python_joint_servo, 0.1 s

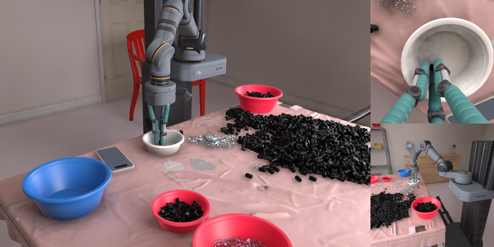R joints 37 19 48 84 -15 56 21, 423 -460 745, 0 -1 -100, 100 -3 0, 10. Torso joints 626. Base. Camera 1308 -1152 1259, -69 62 -38, 67 74 2
arm.servo_j([0.652, 0.338, 0.838, 1.463, -0.265, 0.974, 0.358])
arm.gripper.move(0.010)
torso.move(0.626)
base.move(0.000, 0.000, 0.000)

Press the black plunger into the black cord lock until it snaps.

arm.servo_j([0.654, 0.335, 0.820, 1.461, -0.272, 0.997, 0.352])
arm.gripper.move(0.000)
